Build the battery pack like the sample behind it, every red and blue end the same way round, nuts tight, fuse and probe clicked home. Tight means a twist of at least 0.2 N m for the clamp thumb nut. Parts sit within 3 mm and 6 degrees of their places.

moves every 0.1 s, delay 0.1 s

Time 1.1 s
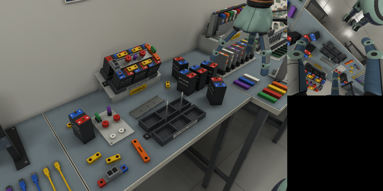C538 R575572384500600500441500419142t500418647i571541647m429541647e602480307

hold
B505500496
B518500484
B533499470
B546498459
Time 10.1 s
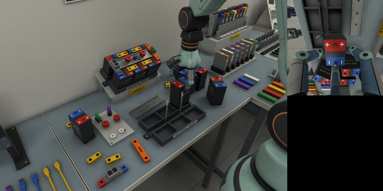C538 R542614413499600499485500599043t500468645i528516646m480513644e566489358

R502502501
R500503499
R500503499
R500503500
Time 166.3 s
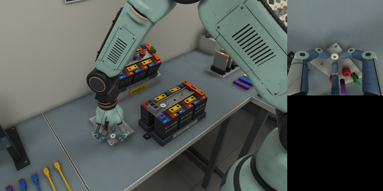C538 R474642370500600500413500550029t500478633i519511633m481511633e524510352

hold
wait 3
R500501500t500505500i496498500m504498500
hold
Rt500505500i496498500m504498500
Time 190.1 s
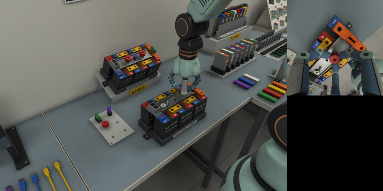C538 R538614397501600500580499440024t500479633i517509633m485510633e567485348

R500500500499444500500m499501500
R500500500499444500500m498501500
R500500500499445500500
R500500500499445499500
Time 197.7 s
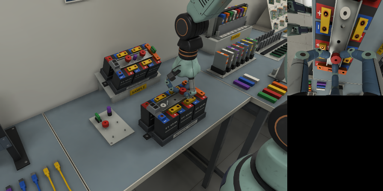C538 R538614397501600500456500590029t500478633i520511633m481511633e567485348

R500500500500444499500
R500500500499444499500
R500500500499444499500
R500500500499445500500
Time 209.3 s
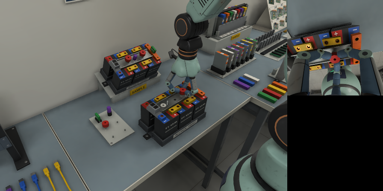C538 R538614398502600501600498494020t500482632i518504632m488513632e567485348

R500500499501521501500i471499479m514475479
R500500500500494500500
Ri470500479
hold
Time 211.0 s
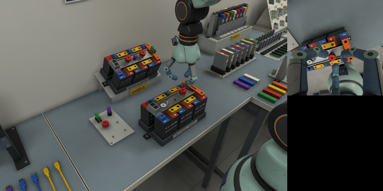C538 R538605406501600500597499477038t500473633i524512632m478515633e568485348

R499524527500520501500
R500524514501511500500
R500519505501504500500
R501511501
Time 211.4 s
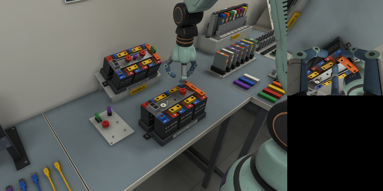C538 R539614418501600499586499449040t500472633i524514632m476514633e564491361

R502504501
R502500502
R502500502
R502500502
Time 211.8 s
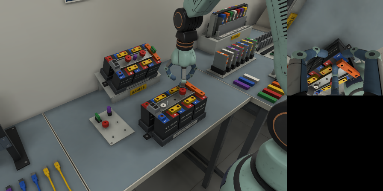C538 R539617419500600499586499448040t500472633i525514632m476514633e564492363

hold
R502500501
R502500501
hold
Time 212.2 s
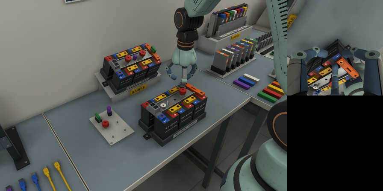C538 R540617419500600500586500448040t500472633i525514632m476514633e564492363

R501500501
hold
hold
hold
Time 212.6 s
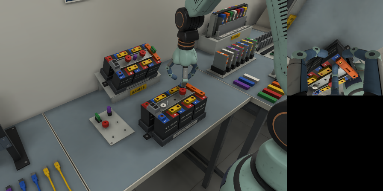C538 R540617420500600500586500449040t500472633i525514632m476514633e564492363

R500491500
R500482500
R500473500
R500470500
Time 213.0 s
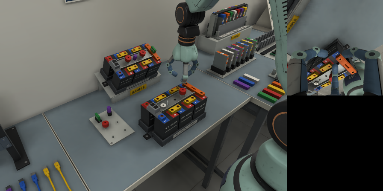C538 R540612420500600500586500448040t500472633i525514632m476514633e565491361

R500474500
R500482500
R500491500
hold
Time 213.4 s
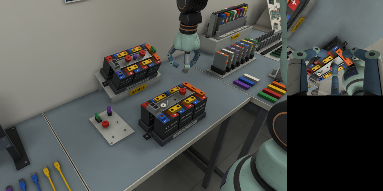C538 R540602420500600500586500448040t500472633i525514632m476514633e567488355

hold
Ri500500501
Rt500494505i505503506m495503505
Rt500479513i520511514m480512514
Rt500463515i531518515m468519515
Rt500458508i536521508m464521508
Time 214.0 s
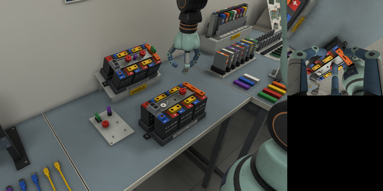C538 R540602420500600500586500449055t500465639i531518639m469517639e568488355

Rt500469501i529517501m471517501
Rt500481498
Ri507504498m493504498
hold
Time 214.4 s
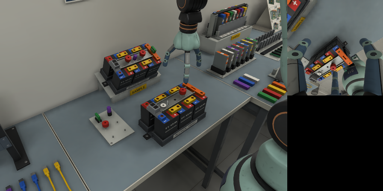C538 R540602420500600500586500449142t500421647i569540647m430540647e568488355

R500499500t500506500i495497499m505497499
R500496499t500514500i490494500m510494500
R500493498i490494500m510494500
R499492498499500500500t500509500i490494500m510494500
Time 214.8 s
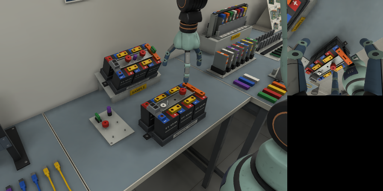C538 R540601420500600500586499448135t500425647i565537647m435538647e568487355

R499492499t500506500i490495500m510494500
R499492499i490495500m510494500
R499492497t500505500i490495500m510494500
R498494494499499500500t500506500i490494500m510494500
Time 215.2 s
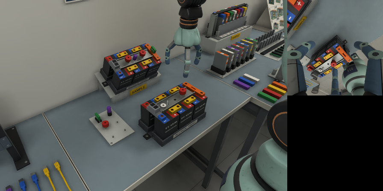C538 R540597419500600499586499448109t500435647i553531647m447530647e568487353

R496496491498499499500t500508500i490494500m510494500
R495498490498499499500t500509500i490494500m510494500
R494498489498499500500t500509500i490494500m510494500
R494499488497499500500t500509500i490494500m511494500
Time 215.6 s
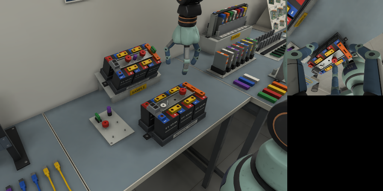C538 R538595416501600497586498450085t500444647i541524647m459523647e569486351

R494499488t500508500i489494500m511494500
R494501488498500500500t500511500i489494500m511494500
R493502487497499500500t500512500i489493500m511494500
R493504486496499500500t500513500i490494500m509495500
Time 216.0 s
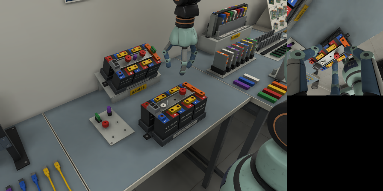C538 R536595411501600494587496451058t500455647i529517647m472516647e568485349

R493505485497499500500t500513500i495497500m505497500
R493505484497499500500t500514499i496498499m503498499
R493505485497499500500t500504499i494497498m506497498
R493505485497499500500t500511495i483490492m517490492
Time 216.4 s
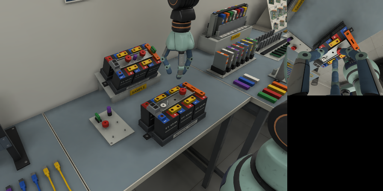C538 R532597404501599489588494452034t500472647i520512647m480512647e568485349

R492506485497499500500t500504498i496497498m504498498
R492505485497499500500t500513496i489493494m511494494
R492505485497499500500t500497502i506503503m494503503
R493505485497499500500t500504499i496498498m504497498
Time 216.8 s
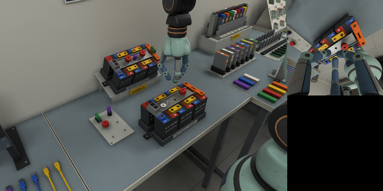C538 R529599398502599485588492454013t500481644i510506642m489506642e566486348

R493506485497499500500t500495503i510506505m490506505
R493506485497499500500
R493505486497499500500
R494504487497499500500
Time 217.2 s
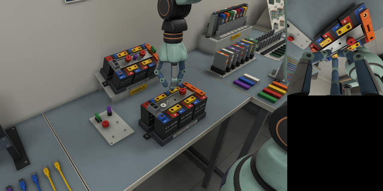C538 R526602391502598481589490456021t500480646i515509645m485509645e565486348

R494504488497499500500
R494504488497499500500
R494504488497499500500
R495504489498499500500
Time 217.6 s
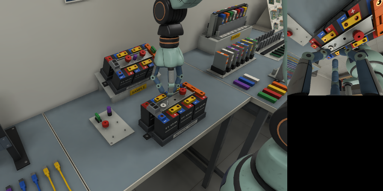C538 R523603386502597477590488458027t500478646i518510647m481511646e563486348

R495504490498499500500
R497504493
R498504496
R498503497499500500500
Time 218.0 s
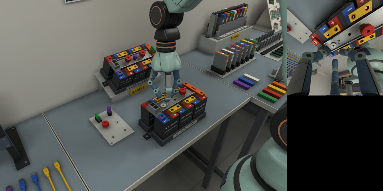C538 R521605382503597474590486459027t500478646i518510647m481511646e562487349

R498502497
R498502497
R499503497
R499502498
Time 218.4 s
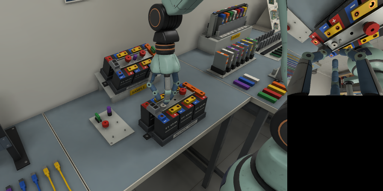C538 R520606380503596473590486459027t500478646i518510647m481511646e561487349

hold
hold
hold
R500501501
R501503502501499499500
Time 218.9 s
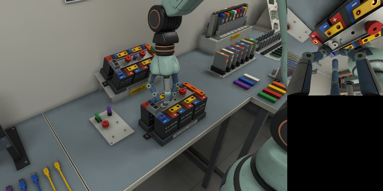C538 R519607380503596473590486459027t500478646i518510647m481511646e561487349

R501505502
R500505500501500499500
R500505500
R500505500
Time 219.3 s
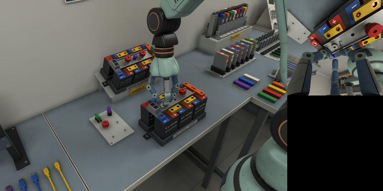C538 R520609380504597475590485459027t500478646i518510647m481511646e560488350

R500506500
R500506500
R500505500
R500505500
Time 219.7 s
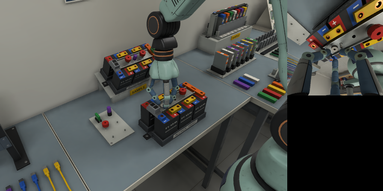C538 R520611380504597475590485460027t500478646i518510647m481511646e559489351

R500504500
R500504500
R500503500
R500503500
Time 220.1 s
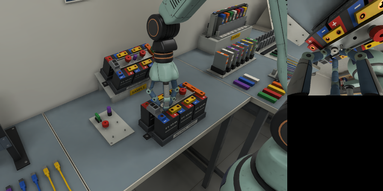C538 R520613380504597475590485460027t500478646i518510647m481511646e558489352

R500502500
R500502500
hold
R500500500t500499501
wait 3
Rt500498501
hold
Rt500501500i498499500m502499500
R501501499500500501500t500505500i496498500m504497500
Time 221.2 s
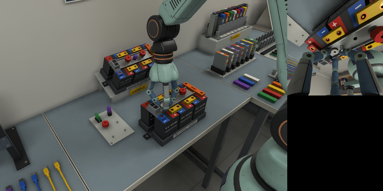C538 R520613380504597475590485460027t500479647i518510647m481511646e558489352

Ri496498500
R501501500500500501500t500505500i496498500m504497500
Rt500501499i497498498m502499499
Rt500504497i493495496m506496496
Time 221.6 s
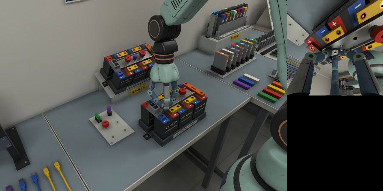C538 R520613380503597475590487460020t500483647i516509647m484509647e558489352

Rm507496496
Rt500506498
Rm506495497
hold
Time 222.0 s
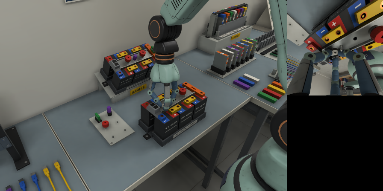C538 R520614380503597475591487460018t500483646i514509646m486509646e558489352

hold
R499499501
R499498501
R499497501
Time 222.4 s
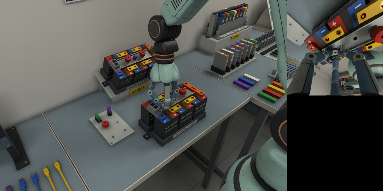C538 R520613380503597475591487460014t500485646i512509645m488507645e558489352

R500496500i496496498m502499499
R500494499
R500492499t500501500i499498500m499501501
R500491500t500500499m498502501
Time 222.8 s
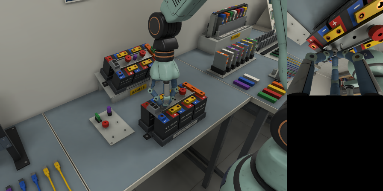C538 R520611380503597475591487460009t500486645i510508645m491505643e559488351

R500491500
R500494500
Rt500501500
hold
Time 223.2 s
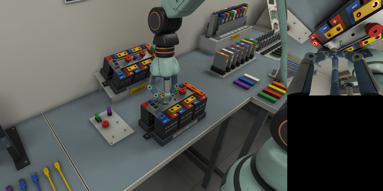C538 R520608380503597475591487460011t500485645i511507645m489507644e561487349

hold
R502498502499500501500
R503496504498500501500
R505497506497500502500
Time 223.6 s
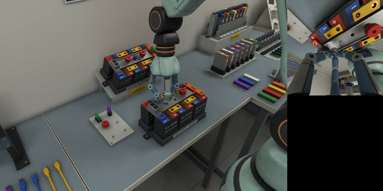C538 R520607381502597474591487460011t500485645i511507645m489507644e561487349

R506499507496501502500
R506500508496501502500
R506501508497500502500
R505501506497500502500
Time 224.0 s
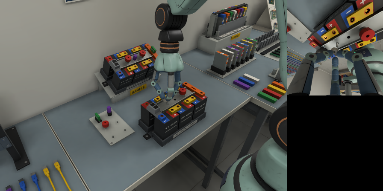C538 R522607384499595469591488459011t500485645i511507645m489507644e562488352

R505502505497500502500
R503501504
hold
hold
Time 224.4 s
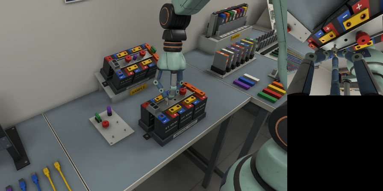C538 R524607385496594466591489460011t500485645i511507645m489507644e562489354

hold
R500501499
R500502499
R499502499
R499502499
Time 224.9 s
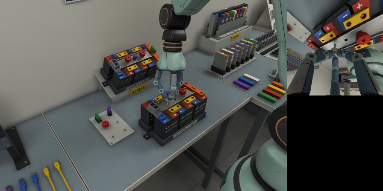C538 R524608385497594466591489460011t500485645i511507645m489507644e562489354

R500502500
R500503500
R500503500
R500503500
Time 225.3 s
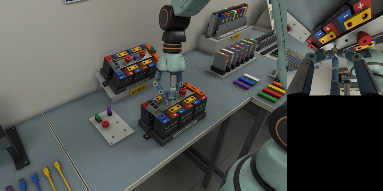C538 R524609385497594466591489460011t500485645i511507645m489507644e561489355

R500504500
R500504500
R500505500
R500505500
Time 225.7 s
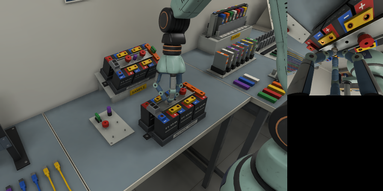C538 R524610385497594466591489460011t500485645i511507645m489507644e561490355

R500505500
hold
hold
hold
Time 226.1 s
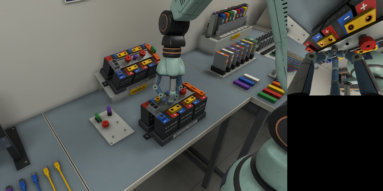C538 R524612385497594466591489460011t500485645i511507645m489507644e560490356

Ri500499500
Rt500498500i502501500m497501501
Rt500495501i505502501m494503502
Rt500494501i507503501m493504502
